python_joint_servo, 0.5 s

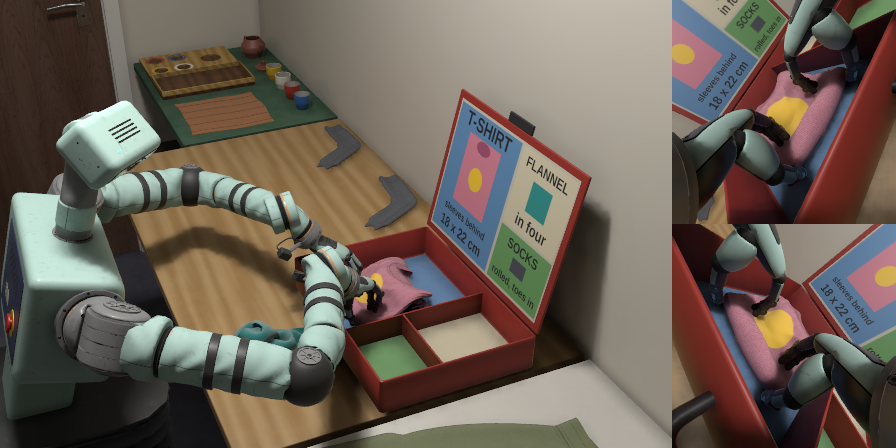R joints 83 50 -62 102 68 -74 73, 621 -64 812, 9 5 -99, 92 39 10, 42, tips 13 12 105, 18 67 105, 3 67 105. L joints 80 46 -56 101 67 -81 72, 621 52 814, 10 -3 -99, -91 39 -10, 42, tips 12 -12 105, 18 -67 105, 4 -67 105. Torso joints 122. Base. Camera 44 -1393 1882, 32 80 -51, 93 -38 -2
right.servo_j([1.451, 0.872, -1.082, 1.781, 1.186, -1.299, 1.277])
right.gripper.move(0.042)
right.move_thumb(0.013, 0.012, 0.105)
right.move_index(0.018, 0.067, 0.105)
right.move_middle(0.003, 0.067, 0.105)
left.servo_j([1.393, 0.794, -0.979, 1.767, 1.168, -1.406, 1.261])
left.gripper.move(0.042)
left.move_thumb(0.012, -0.012, 0.105)
left.move_index(0.018, -0.067, 0.105)
left.move_middle(0.004, -0.067, 0.105)
torso.move(0.122)
base.move(0.000, 0.000, 0.000)

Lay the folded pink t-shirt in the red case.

right.servo_j([1.430, 0.861, -1.087, 1.771, 1.156, -1.280, 1.273])
left.servo_j([1.373, 0.786, -0.985, 1.757, 1.138, -1.384, 1.252])
left.move_thumb(0.013, -0.012, 0.105)
